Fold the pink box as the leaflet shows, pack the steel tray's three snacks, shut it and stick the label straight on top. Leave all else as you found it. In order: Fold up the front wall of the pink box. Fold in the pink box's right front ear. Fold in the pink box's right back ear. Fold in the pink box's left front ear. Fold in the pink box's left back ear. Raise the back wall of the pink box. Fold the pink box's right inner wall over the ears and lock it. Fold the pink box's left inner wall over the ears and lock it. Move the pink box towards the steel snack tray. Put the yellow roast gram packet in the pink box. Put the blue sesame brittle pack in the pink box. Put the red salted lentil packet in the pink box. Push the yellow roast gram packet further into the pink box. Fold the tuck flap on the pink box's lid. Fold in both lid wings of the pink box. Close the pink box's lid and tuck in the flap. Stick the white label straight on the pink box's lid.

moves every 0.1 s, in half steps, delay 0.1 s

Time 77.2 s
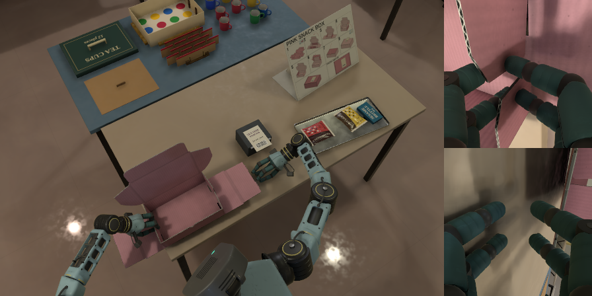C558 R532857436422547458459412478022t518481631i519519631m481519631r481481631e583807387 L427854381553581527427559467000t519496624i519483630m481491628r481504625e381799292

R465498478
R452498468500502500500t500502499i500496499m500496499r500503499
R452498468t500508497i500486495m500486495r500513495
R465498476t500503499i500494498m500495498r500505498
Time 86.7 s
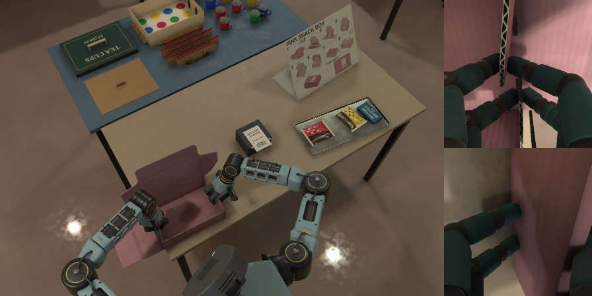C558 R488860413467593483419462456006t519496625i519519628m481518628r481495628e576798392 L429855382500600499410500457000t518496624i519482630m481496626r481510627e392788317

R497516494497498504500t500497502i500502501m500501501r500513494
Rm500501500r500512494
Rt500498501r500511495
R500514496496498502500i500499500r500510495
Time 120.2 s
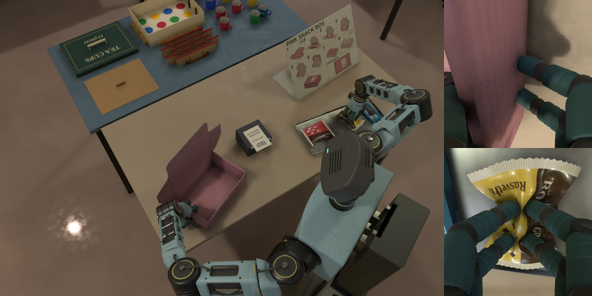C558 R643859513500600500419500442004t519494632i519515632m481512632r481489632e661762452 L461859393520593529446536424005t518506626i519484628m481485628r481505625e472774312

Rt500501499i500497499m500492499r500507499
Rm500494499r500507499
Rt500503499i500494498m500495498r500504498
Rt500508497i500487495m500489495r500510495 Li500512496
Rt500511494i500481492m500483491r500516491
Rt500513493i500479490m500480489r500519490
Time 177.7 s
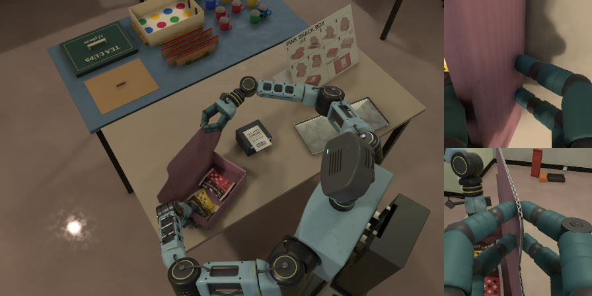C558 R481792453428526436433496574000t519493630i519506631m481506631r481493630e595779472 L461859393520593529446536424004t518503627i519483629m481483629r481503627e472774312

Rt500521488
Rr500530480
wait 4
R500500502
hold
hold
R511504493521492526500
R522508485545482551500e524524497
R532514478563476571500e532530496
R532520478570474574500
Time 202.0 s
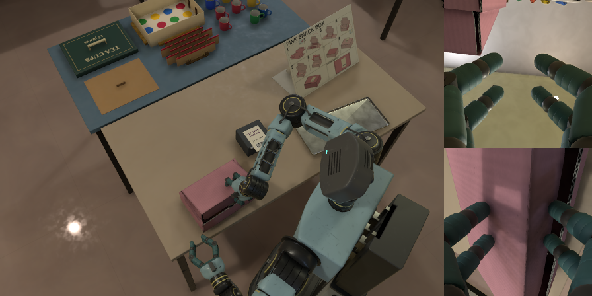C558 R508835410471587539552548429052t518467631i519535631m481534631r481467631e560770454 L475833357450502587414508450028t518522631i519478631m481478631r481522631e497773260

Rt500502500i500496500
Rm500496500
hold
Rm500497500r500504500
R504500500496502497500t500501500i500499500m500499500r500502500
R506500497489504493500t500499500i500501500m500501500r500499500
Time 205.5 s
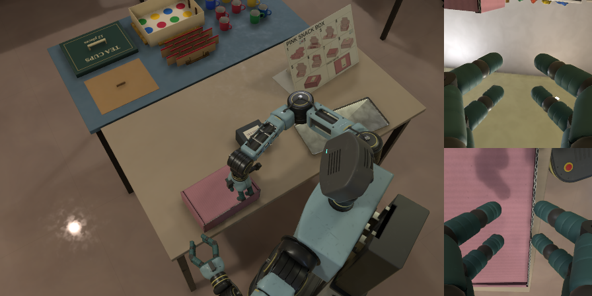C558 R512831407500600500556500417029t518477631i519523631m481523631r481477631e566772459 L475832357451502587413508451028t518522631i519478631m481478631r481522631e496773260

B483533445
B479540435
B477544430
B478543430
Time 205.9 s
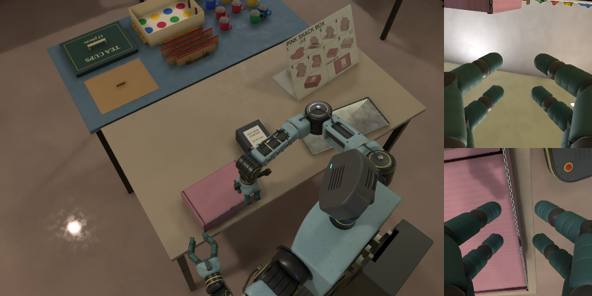C558 R519831402500600500542500409029t518477631i519523631m481523631r481477631e580772447 L475832360466502594406508466028t518522631i519478631m481478631r481522631e482773260

B480540435
B483533446
B487524460
B493513478
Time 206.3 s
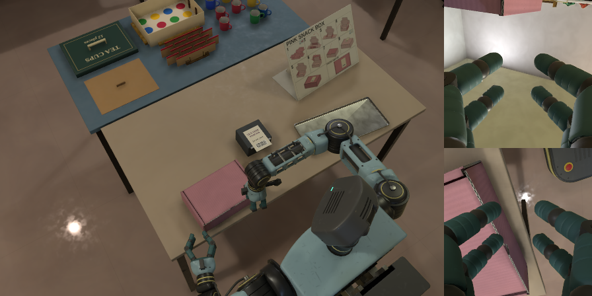C558 R526831396500600500525500403029t518477631i519523631m481523631r481477631e595772429 L475833362483502599402508483028t518522631i519478631m481478631r481522631e464773263

hold
hold
hold
hold
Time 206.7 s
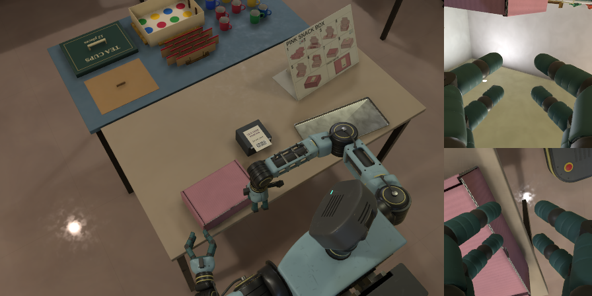C558 R527831396500600500523500403029t518477631i519523631m481523631r481477631e598772425 L475832363485502599401508485028t518522631i519478631m481478631r481522631e460773265

hold
hold
hold
hold
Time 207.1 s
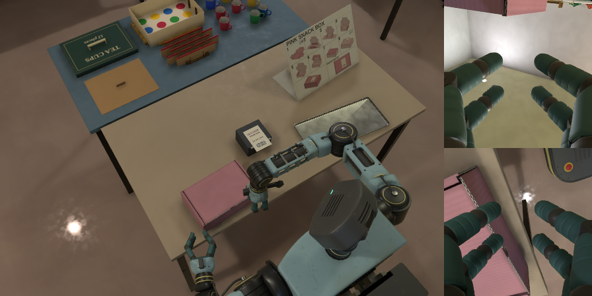C558 R527831395500600500523500403029t518477631i519523631m481523631r481477631e597772425 L475833362485502599401508485028t518522631i519478631m481478631r481522631e460773264

R512500549519494508500 L488482514485478522500
R520502594540488515500 L473468527469456544500
R526502634555484523500 L464458539453442560500
R532504643559482525500 L465460545443440561500
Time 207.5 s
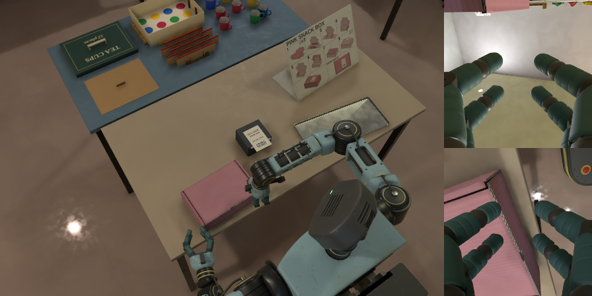C558 R528831405495599513527514405029t518477631i519523631m481523631r481477631e600770426 L471830365470508595405491471028t518522631i519478631m481478631r481522631e460773265

R534508645561482525500 L464466551430444555500
R540516642563482524500 L467474556421450546500
R547530635563482524500 L471480562411460531500
R554542632563482524500 L478484567403474516500e497576623
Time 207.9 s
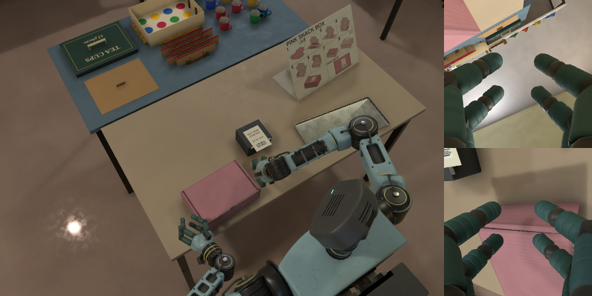C558 R533833430478587545531550419029t518477631i519523631m481523631r481477631e614768429 L464825374437526573427449455028t518522631i519478631m481478631r481522631e460782271

R562552627561482525500 L489484574399490500500
R563554617559482523500 L497484577400506486500
R548540581542486517500 L504484578404522475500
R529522539 L507484574409536467500
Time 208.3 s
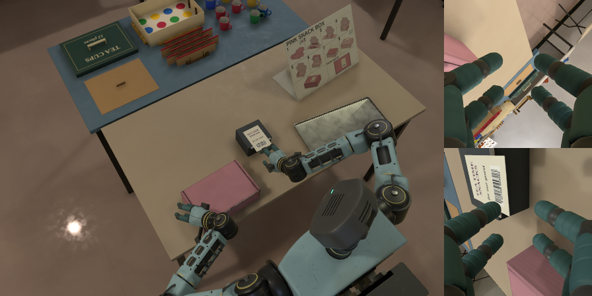C558 R542841452462563568529578444029t518477631i519523631m481523631r481477631e629772427 L461823385433560544429431487028t518522631i519478631m481478631r481522631e459793292

L509486569421550461500
L510486563430562456500
L509488559440572453500
L511486559445576448500
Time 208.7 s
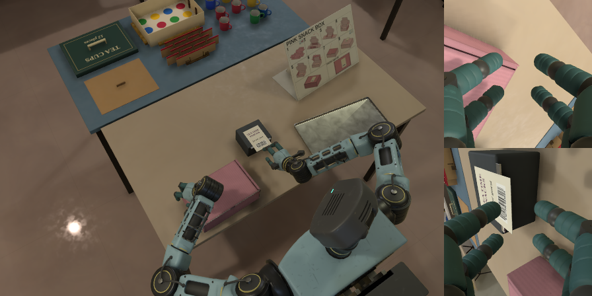C558 R544842455459558571529582450029t518477631i519523631m481523631r481477631e633774426 L462822397460588523420453538028t518522631i519478631m481478631r481522631e459790312

L513488559449578448500
L513488555453574449500
L509492539468554466500
L506496517484530482500
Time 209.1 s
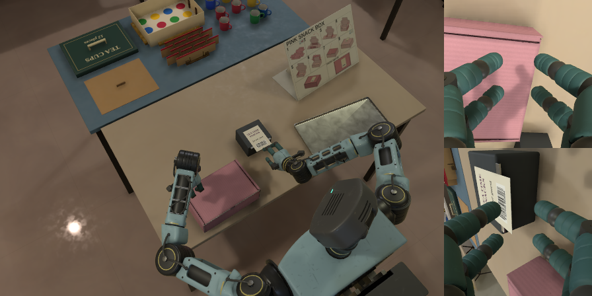C558 R544842455459558571529582450029t518477631i519523631m481523631r481477631e633774426 L465820407495600504439494579028t518522631i519478631m481478631r481522631e462783328

L502498502
hold
hold
hold
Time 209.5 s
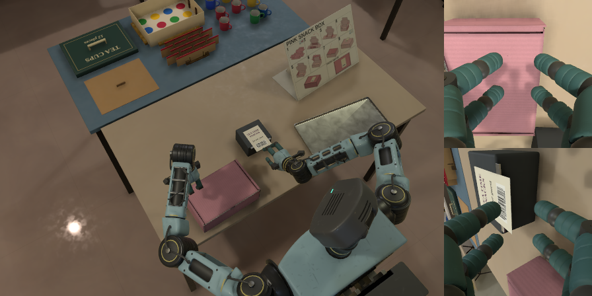C558 R545842455459558571529582450029t518477631i519523631m481523631r481477631e633774426 L466820408500600500445500584028t518522631i519478631m481478631r481522631e464781333

hold
hold
R500500498 L498500498
L498502498
hold
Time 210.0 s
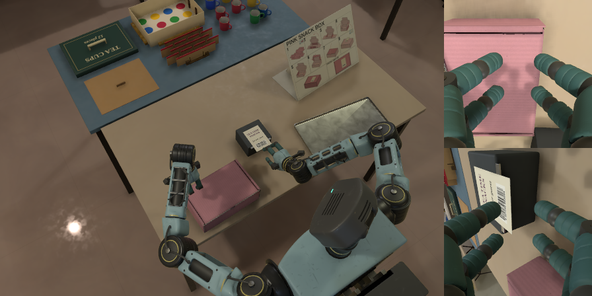C558 R544842455459558571529582450029t518477631i519523631m481523631r481477631e633774426 L465820408500600500445500584028t518522631i519478631m481478631r481522631e464781333

hold
hold
hold
R489510524
R478522547
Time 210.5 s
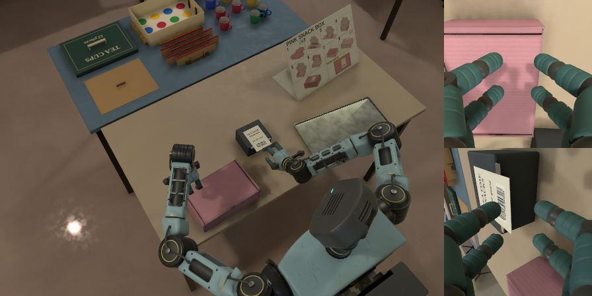C558 R544842455459558571529582450029t518477631i519523631m481523631r481477631e633774426 L465821408500600500445500584028t518522631i519478631m481478631r481522631e465781333

R469522560e459502507
R470514552
R480502535
hold
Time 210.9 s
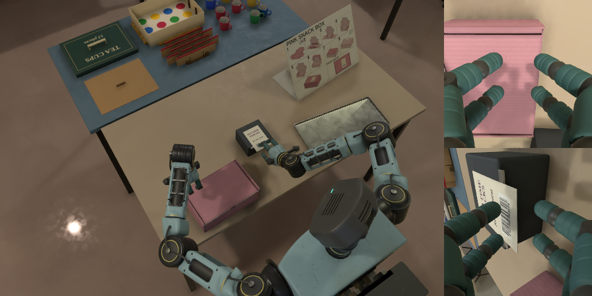C558 R540846464459558571529582450029t518477631i519523631m481523631r481477631e628774427 L465821408500600500445500584028t518522631i519478631m481478631r481522631e465781333

hold
hold
hold
hold
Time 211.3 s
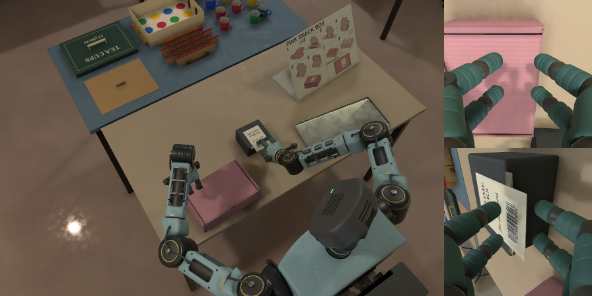C558 R539846466459558571529582450029t518477631i519523631m481523631r481477631e627774427 L465821408500600500445500584028t518522631i519478631m481478631r481522631e464781333

Rt500504501i500495500m500495500r500506500
hold
Rt500504500i500494500m500495500
Rt500506500i500494500m500495500r500506500
Rt500506500i500494500m500495500r500506500
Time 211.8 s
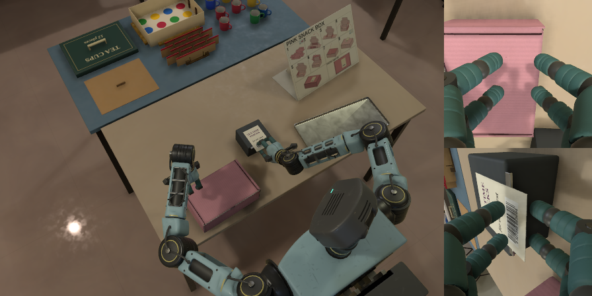C558 R539846466459558571529582450020t518481631i519518631m481518631r481482631e627774427 L465821408500600500445500584028t518522631i519478631m481478631r481522631e464781333

Ri500494500m500495500r500506500
Rt500506500i500494500m500495500r500506500
Rt500506500i500494500m500495500r500506500
Rt500506500i500494500m500495500r500506500
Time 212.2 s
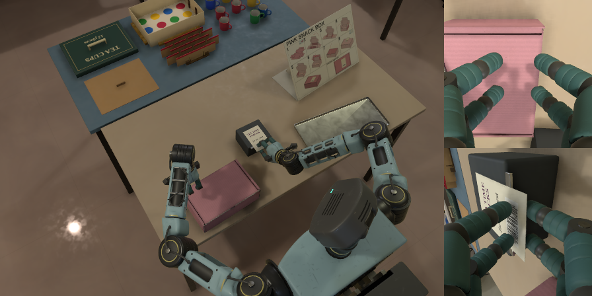C558 R539846466459558571529582450007t518488631i519511631m481513631r481489631e627774427 L465821408500600500445500584028t518522631i519478631m481478631r481522631e464781333

Rt500506500i500494500m500495500r500506500
Rt500501499i500499499m500495500r500501499
Rt500503499i500497499m500499500r500503499
Rt500507496i500490495m500492496r500510495
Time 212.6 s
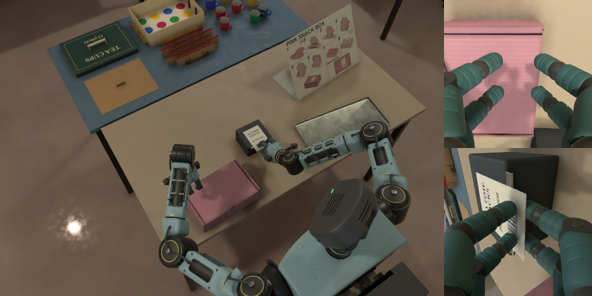C558 R539846466459557571529582450001t518491632i519509632m481509632r481491632e627774427 L465820408500600500445500584028t518522631i519478631m481478631r481522631e464781333

Rt500512495i500483492m500486492r500517492
Rt500514493i500479489m500481490r500521489
Ri500481490m500483491
hold
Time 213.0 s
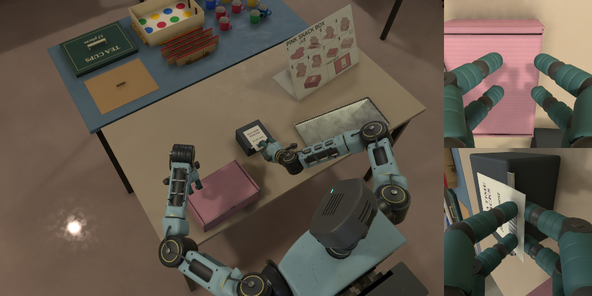C558 R539845466459557571528582450000t518493631i519506631m481507630r481493631e627774427 L465820408500600500445500584028t518522631i519478631m481478631r481522631e464781333

hold
R501480496 L500498498t500496501i500505500m500506500r500496501
R501456496 L498498498
R501436496 Lt500496500i500505500r500496500
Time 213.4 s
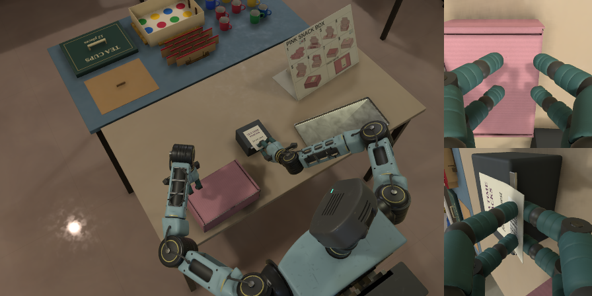C558 R539844466459557571528582450000t518493631i519505630m481506630r481493631e627774427 L465821408500600500445500584024t518520631i519480631m481480631r481520631e464781333

R503426494 Lt500497499i500504499m500504499r500496499
R505418491i500485492m500486493 Lt500493498i500510497m500510497r500490497
R503416490 Lt500498499i500503499m500504499r500496499
R500416480 L500500500t500495499i500507498m500508498r500493498
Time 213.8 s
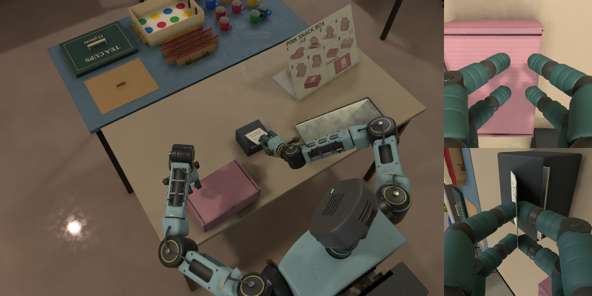C558 R539832465459557571529582450000t518493631i519504630m481505629r481494631e631768428 L465820408500600500445500584011t518515630i519487630m481487630r481514630e464781333

R492420467 Lt500502501i500496501m500496501r500504501
R475436447
R457456429500498500500
R439478417e431496510 Li500497501r500502501
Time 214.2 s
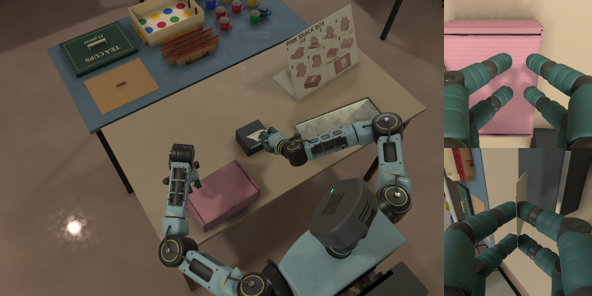C558 R537819459459558571529582450000t518494631i519504630m481505629r481494631e633763428 L465820408500600500445500584013t518515631i519486630m481486630r481515630e464781333

R426492408500496500500e412502509
R422500405
R420504403500496500500
R420504403500496500500
